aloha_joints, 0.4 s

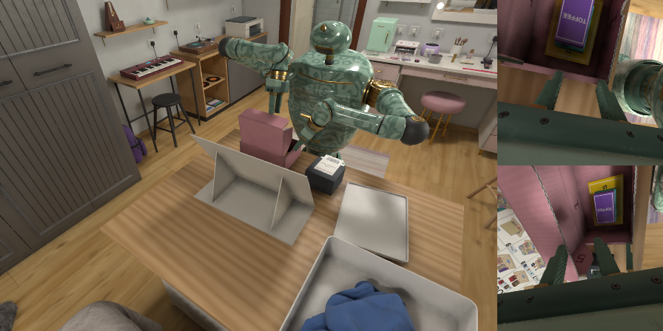R joints 139 34 -91 123 -107 101 -32, 443 -86 234, 34 10 -94, -94 2 -34, 40. L joints 107 36 -89 127 114 -77 23, 409 24 87, 0 -43 -90, -100 -1 0, 50. Torso joints 196. Base. Camera 1296 396 727, -63 -46 -62, -57 82 -2
[1.869, 0.632, -1.545, 2.210, 1.994, -1.347, 0.396, 0.46, 2.428, 0.601, -1.582, 2.139, -1.873, 1.770, -0.567, 0.36, 0.196, 0.000, 0.000, 0.000]

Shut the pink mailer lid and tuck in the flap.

[1.861, 0.620, -1.561, 2.206, 1.981, -1.353, 0.405, 0.46, 2.473, 0.528, -1.602, 1.790, -1.686, 1.936, -0.910, 0.64, 0.196, 0.000, 0.000, 0.000]
